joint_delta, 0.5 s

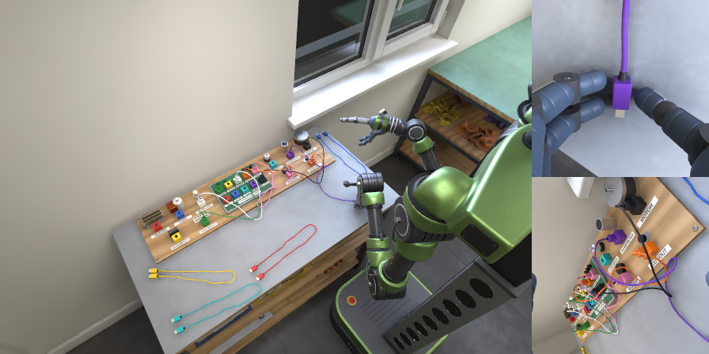R joints -7 -2 135 39 -50 144, 564 -69 1026, 68 37 -63, -44 -47 -76, 126, tips 0 -75 146, 12 74 146, -12 74 146. L joints -31 -10 130 10 -80 167, 377 24 817, 1 0 -100, 70 -72 1, 22, tips 0 20 146, 12 -19 147, -12 -19 147. Torso joints 537. Base. Camera -43 768 1995, 51 -33 -79, -57 -82 -2

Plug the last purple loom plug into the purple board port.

Rt500500500i500500500m500500500 L500498499500502499489t500494500i500507500m500506500 B500500500
